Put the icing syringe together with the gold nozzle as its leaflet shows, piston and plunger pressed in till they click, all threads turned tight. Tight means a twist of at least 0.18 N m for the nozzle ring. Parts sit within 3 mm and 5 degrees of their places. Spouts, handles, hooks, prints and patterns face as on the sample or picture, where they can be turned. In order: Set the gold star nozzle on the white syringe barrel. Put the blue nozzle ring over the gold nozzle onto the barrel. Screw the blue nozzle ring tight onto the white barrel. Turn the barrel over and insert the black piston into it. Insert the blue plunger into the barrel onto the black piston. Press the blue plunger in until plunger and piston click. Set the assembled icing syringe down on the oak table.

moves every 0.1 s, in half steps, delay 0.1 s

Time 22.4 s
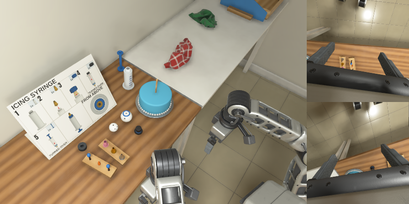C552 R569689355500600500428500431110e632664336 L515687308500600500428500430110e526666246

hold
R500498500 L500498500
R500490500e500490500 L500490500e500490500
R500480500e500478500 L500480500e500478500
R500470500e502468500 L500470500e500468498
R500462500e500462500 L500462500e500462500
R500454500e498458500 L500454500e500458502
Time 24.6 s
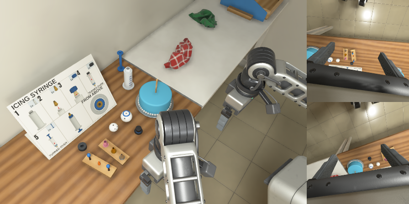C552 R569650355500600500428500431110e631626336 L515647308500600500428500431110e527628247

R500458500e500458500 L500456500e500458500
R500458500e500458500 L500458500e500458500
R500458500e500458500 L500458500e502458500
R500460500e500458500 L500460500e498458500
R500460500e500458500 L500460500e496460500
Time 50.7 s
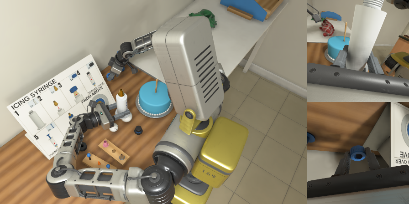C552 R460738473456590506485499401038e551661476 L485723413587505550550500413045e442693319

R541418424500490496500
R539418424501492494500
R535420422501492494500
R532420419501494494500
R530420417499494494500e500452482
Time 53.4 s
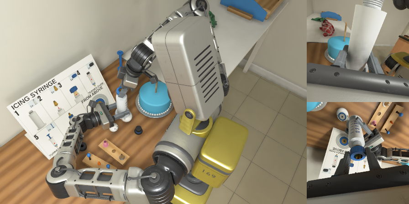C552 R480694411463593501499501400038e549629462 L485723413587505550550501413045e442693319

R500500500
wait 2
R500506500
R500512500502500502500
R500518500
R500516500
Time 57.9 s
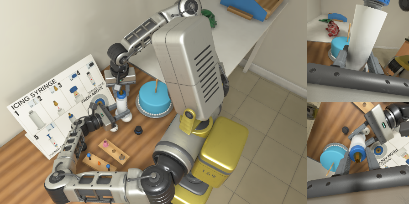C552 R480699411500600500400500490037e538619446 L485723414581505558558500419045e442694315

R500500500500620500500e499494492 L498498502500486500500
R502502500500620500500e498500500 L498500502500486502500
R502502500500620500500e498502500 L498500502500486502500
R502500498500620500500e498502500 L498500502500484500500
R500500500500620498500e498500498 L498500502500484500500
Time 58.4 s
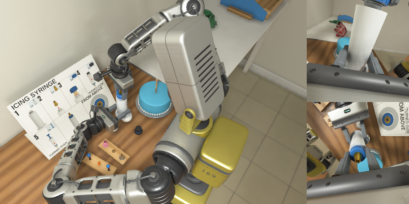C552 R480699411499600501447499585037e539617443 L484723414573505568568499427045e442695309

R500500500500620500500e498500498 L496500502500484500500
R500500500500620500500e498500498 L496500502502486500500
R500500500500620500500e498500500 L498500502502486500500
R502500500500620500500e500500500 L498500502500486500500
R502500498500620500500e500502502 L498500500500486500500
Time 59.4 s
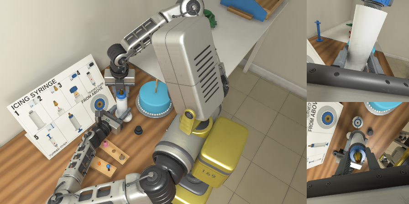C552 R480699411501600501600499492037e539616441 L483723415554506584584500446045e445700300

R500500498500620500500 L500500500500496498500
R500502500502620500500e508468434 L498500500500496500500
R500500500502594500500e508472430
R502500500502546500500 L500498500
R500500502502512500500
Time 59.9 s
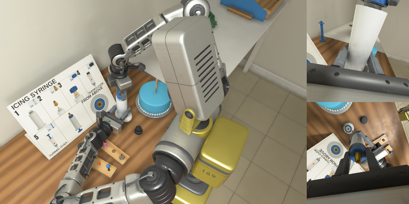C552 R480699411500600500544500410037e541608427 L483723415551505586586500449045e445701299

hold
hold
R500500500500500500515
hold
hold
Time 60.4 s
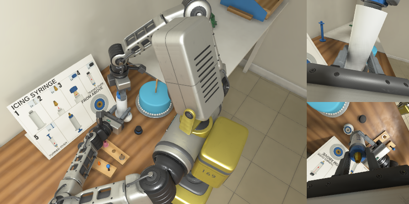C552 R480699411500600500539500408039e541608425 L483723415551505586586500449045e445701299

hold
R500500500502472500500
R502500500500426500500
R502500500498392498500 L500500500500502500500
R500500500500382498500e489538575 L502500500500504500500
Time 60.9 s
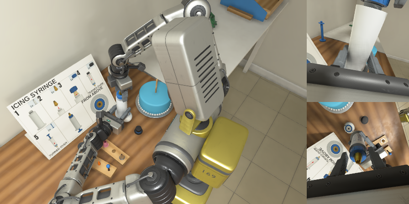C552 R480699411500600501560500420052e541609429 L483723415551505586586500449045e445701299

R498500500500380500500 L502500500500506500500
R500500500500380500500 L502500500500508500500
R500500500500382500500 L502500498500510500500
R500500500498382500500 L500500498500510500500
R500500500498380498500 L500498498500510500500
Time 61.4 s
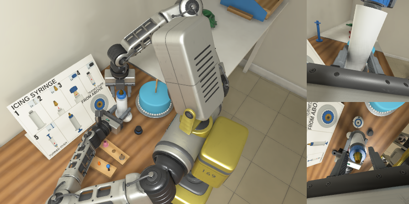C552 R480699411500600501598500517052e538619445 L483723415556505583583500444045e444699301

R500500500500380498500 L502498500500512500500
R500500500500380500500e491530525 L504500498500514500500
R500500500498380500500 L502500498500514500500
R500500500498380500500 L502500498500516500500
R500500500500382500500e492530519 L502500498500516500500
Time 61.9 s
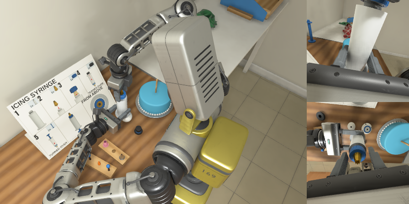C552 R480699411500600501528499596052e536628454 L484723415565505576576500435045e443697305

R500502500500382500500 L500500498500516500500
R500500498500380498500 L500500498500514500500
R500500500500380498500e490528515 L502500498500514500500
R500500500500380500500 L502498498500516500500
R500500500498380500500 L502498498500516500500
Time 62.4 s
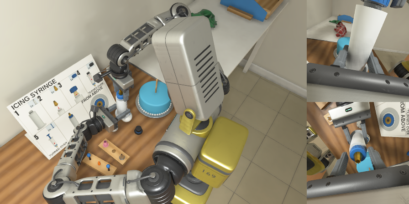C552 R480699411501600501427500569052e533637459 L484723414575505566566500425045e442695310

R500500500498380498500e491526509 L502500498500514500500
R500500500500380498500 L502500498502512500500
R500500498500380500500 L502500498502512500500
R500500500500380500500e495518507 L502500498500510500500
R500502502500380500500e500508504 L500500500500508500500
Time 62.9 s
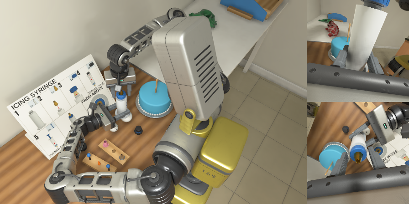C552 R480699411500600501406501465052e531644462 L485723413583505556556501417045e442694316

R500500500500380498500 L500500500500508500500
R500500498500380498500 L500500500500506500500
R500500500498380498500e493520505 L500498500500504500500
R500500500498380500500 L500500498500504500500
R500500500500406500500
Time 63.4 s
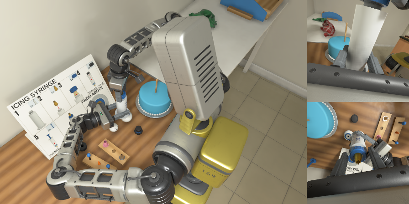C552 R480699411501600500489501401052e529649463 L485723413586505550550500414045e443694319

R500502500500454500500 L500500500
R500500500500488500500
R500500500
hold
R500500500500500500460
R500500500500500500460
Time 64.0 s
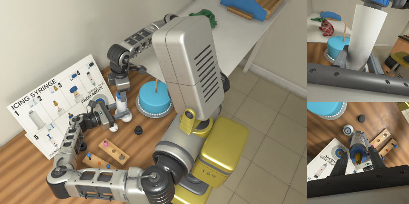C552 R480699411500600500531500405052e529651464 L485723413587505549549500413045e443694319

R500500500500500500460
hold
hold
R500500500500502500463
hold
hold
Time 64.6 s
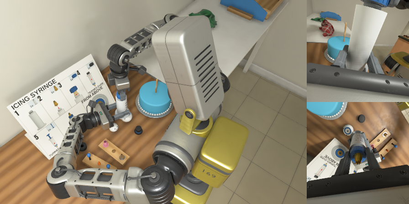C552 R480699411500600500531500405037e529651464 L485723413587505549549500413045e443694319

R500500500502526500500
R500500500502570500500 L500500500500498500500
R500500500500604500500e507476495
R500500500500616500500 L500500500500496500500
R500500500502616500500 L500500500500494500500
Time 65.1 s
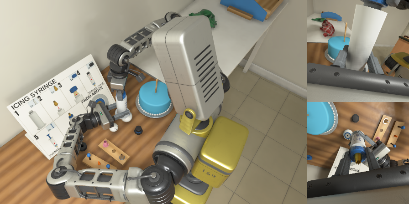C552 R480699411500600500476500403037e529649463 L485723413586505550550500414045e443694319

R500500500502616500500e507476493 L500500500500492500500
R500500500502618500500 L498500500500492502500e497496488
R502498502500618500500 L498500502500490502500e498496486
R502500502500616500500 L498500502500488500500
R502500500500616500500 L498500502502488500500
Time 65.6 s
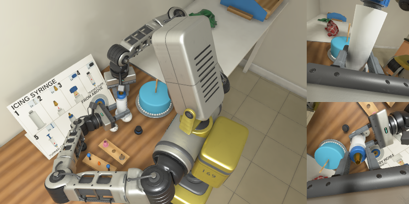C552 R480699411500600500403500475037e531642461 L485723414582505557557499418045e442694316

R500498500502616498500e506470485 L498500500502486500500
R500500500500618500500 L496500500502486500500
R502500500500618500500 L496500500502486500500
R502500500500616500500e508468483 L496500502502484500500
R502500500500616500500 L496500502502484500500
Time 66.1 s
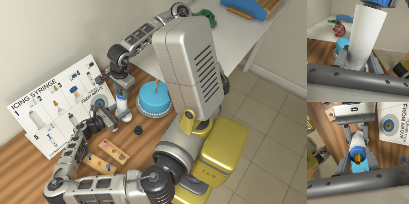C552 R480699411500600500432499573037e534636459 L484723414574506567567500426045e442695310

R502498498500616500500 L496498500502484500500
R502498500500618500500e509468477 L496500502500484498500
R502500500500618498500 L496500502500484498500
R500500498500616500500 L496500502500484498500
R500500498500616500500e509466471 L496500502500486498500
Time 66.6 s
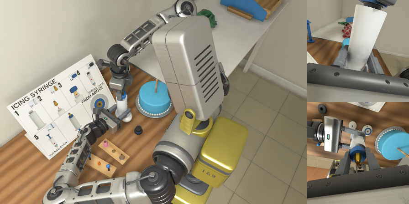C552 R480699411500600501533499595037e536627453 L484723415564506577577500436045e443697305

R502500498500616500500 L496500502500486498500
R502498498500618500500 L496500502500488498500
R502500498500618500500 L498500502500488498500
R500500500500616500500 L498500502498490498500
R500500498500616500500e505478472 L498500500498492498500
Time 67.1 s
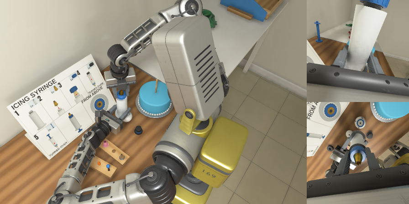C552 R480699411500600501599500516037e538619445 L483723415554505584584500446045e445700300

R500498498502616500500 L498500502500494500500
R500500500502616500500 L500500502500496500500
R500500500502616500500 L500500500498496500500
R500498500500592500500 L500500500
R500498500502546500500
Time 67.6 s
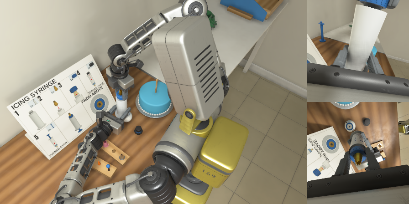C552 R480699411500600500563500422037e540612434 L483723415550505586586500450045e446702299

hold
hold
R500500500500498500515
hold
hold
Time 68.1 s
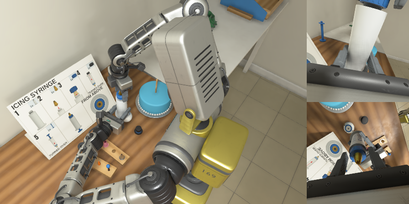C552 R480699411500600500554500416052e540610432 L483723415550505586586500450045e446702299

hold
R500500500502492500500
R500500500500452500500
R502500500500408500500 L500500500500502500500
R500500502500386500500 L500500500500504500500
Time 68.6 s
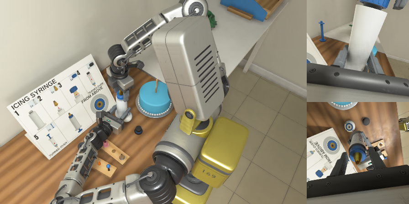C552 R480699410500600501572500431052e540611433 L483723415551505586586500449045e445701299

R500500500500382498500 L502500500500506500500
R500500500500382498500 L502500498500506500500
R500500500500382500500 L500500500500508500500
R500500500498382500500 L500498500500510500500e492486513
R500500500498382498500 L502498498500510500500e492484513
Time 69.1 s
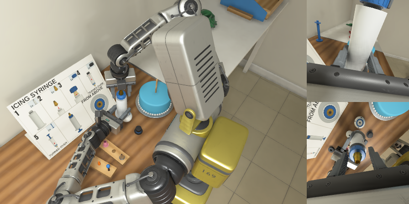C552 R480699411500600501595500532052e538620446 L483723415556505583583500444045e445700300

R500500500500382498500 L502500498500512500500
R500500500500382500500 L502500498500512500500
R500502500500382500500e493530523 L502500498500514500500
R500502500498382500500 L502500498500514500500
R500500500498382500500 L502500498500516500500
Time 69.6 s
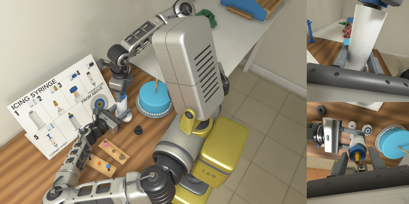C552 R480699411500600501515499599052e535629455 L484723415565505576576500435045e443696304

R500500500500382500500e492528517 L502500498500516500500
R500500500500382500500 L502500498500516500500
R500500498500380498500 L502500498500514500500
R500500500500380498500e491526511 L500500498500514500500
R500500500500382500500 L500500498500516500500
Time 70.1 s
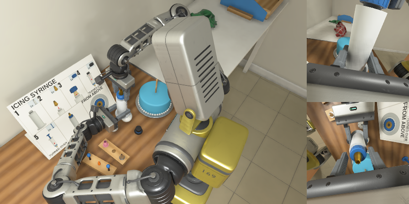C552 R480699411501600501419500559052e533638459 L484723414575505566566500425045e442695310

R500500500500382500500 L502498498502514500500
R500500500500382498500e493524509 L502498500500512500500
R500500500500382498500 L502500500500512500500
R500500500500382498500 L502500498500512500500
R500500500498382500500e495522507 L502500498500510500500
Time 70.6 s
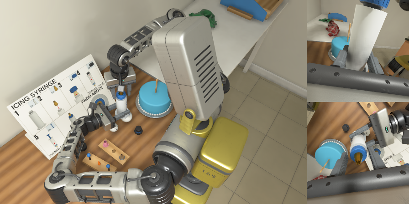C552 R480699411500600501411501455052e531644462 L485723414583505556556500417045e442694315

R500500500498382500500 L500500498500508500500
R500500500500380498500 L500500498500508500500
R500502500500380498500e492520503 L502500500500506500500
R500500500500382500500
R500500500500390500500 L500500500500502500500
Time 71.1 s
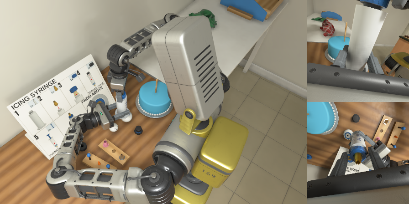C552 R480699411501600500499500400052e529651463 L485723413586505550550500413045e443693319

R500500500500430500500
R500500500500474500500
R500500500500496500500
hold
R500500500500500500460
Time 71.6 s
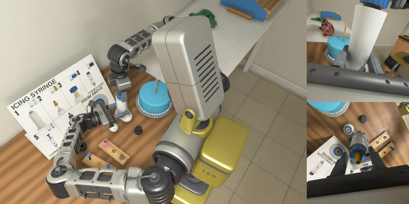C552 R480699411500600501540500408052e528654464 L485723413587505549549500413045e443693319

R500500500500500500460
R500500498500500500462
hold
R500500500500508500500
R500500500500548500500
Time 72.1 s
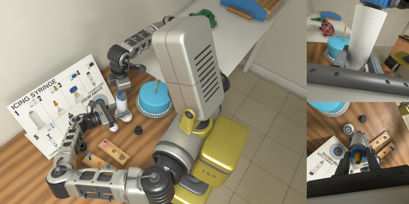C552 R480699411500600501540501408038e528654464 L485723413587505549549500413045e443693319

R500500500500592500500e506480497 L500500500500498500500
R500500500500612500500 L500500500500496500500
R500500500500616500500 L500498500500494500500
R500500500500618500500e507476495 L500498502500492500500
R500502500500618500500 L500500502500490500500
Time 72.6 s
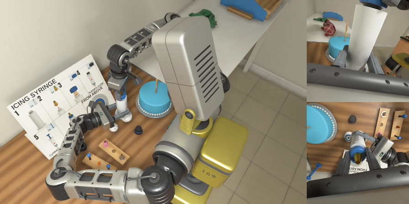C552 R480699411500600500455501411038e529650463 L485723413585505552552500415045e442694318

R502502500502616500500 L498498500502490500500
R500500500502616500500e509476495 L498498500502488500500
R500500500500618500500 L498498502500486500500
R502502500500618500500 L498498502500486500500
R502502500502618500500e507472489 L496500502502486500500
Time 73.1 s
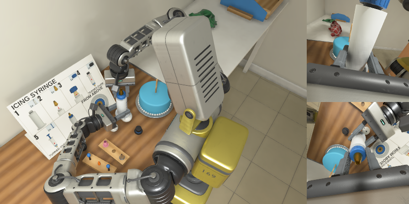C552 R480699411500600500400500497038e531643462 L485723414579505561562499421045e442694313

R502502500502616500500 L496500502502484500500
R502500500500616500500 L496498502500482500500e501502476
R502500500500618500500 L496498502500482500500
R502502500500618500500e508468483 L496498502502484498500
R502502500500616500500 L496500502502484498500
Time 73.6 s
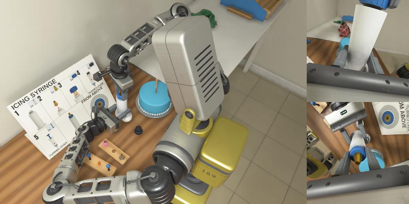C552 R480700411500600500451500587038e533636459 L484723414569506573573500431045e442695307

R500502500500616500500 L496498502500484498500
R502502500500616500500 L496498502500484498500
R502502500500618500500e507466475 L496498502500486498500
R502500498502618500500 L496498500500486498500
R502500498502616500500 L498498500500488498500
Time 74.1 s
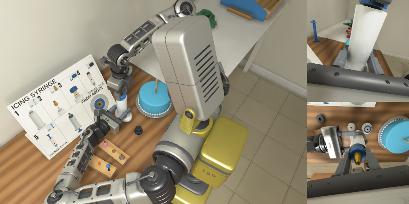C552 R480700411500600500553500585038e536628454 L483723415558506581581500442045e444698302

R502502500500616500500 L498500502500490498500
R500502500500616500500e508464463 L498500502500492498500
R500502498500616500500 L498500500500494498500
R500500498500618500500 L498498500500496500500
R502500500500612500500 L498498502500496500500
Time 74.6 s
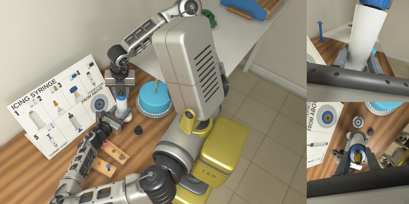C552 R480700410500600500600500495038e538619445 L483723415552505585585500447045e445701299

R500500502500574500500
hold
hold
hold
R502500500500506500521
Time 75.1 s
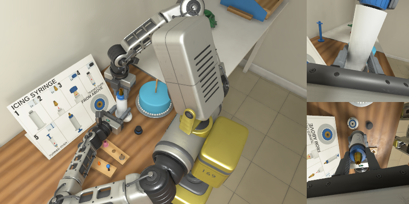C552 R480700411500600500590500456037e539615440 L483723415553505585585500447045e445700300

hold
hold
hold
hold
R500490500
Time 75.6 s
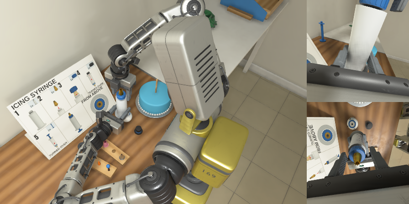C552 R480700411500600500588500453058e539615440 L483723415550505586586500449045e445701299

R498478500
R496462500
R490450499
R466458498
R438478497 L501500494498500498500
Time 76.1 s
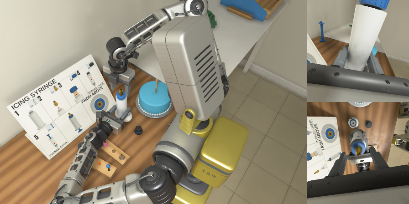C552 R479691411500600500588500453058e541614440 L483723415551505586586500449045e445701299

R411510489498498500500 L497498473497496494500
R393536483496496502500 L494498449493494487500
R392558477496496504500 L487496420489488471500
R398570474493496505500 L477494403483480454500e533482391
R411582469491494507500 L459492403477474437500
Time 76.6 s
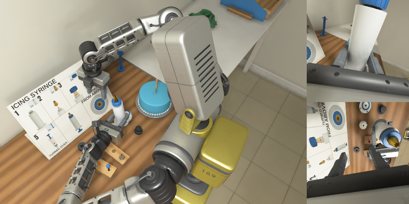C552 R454698407499600497589499455058e522623433 L481723402545503589588482456045e448700287

R422592465489492509500 L441490417477472423500
R434602462487492509500e442592493 L431490435480470415500
R444608459485492508500 L427490451484470414500
R461614457483490508500 L426492463490470412500
R477614453483488510500e473590507 L427492469494470411500
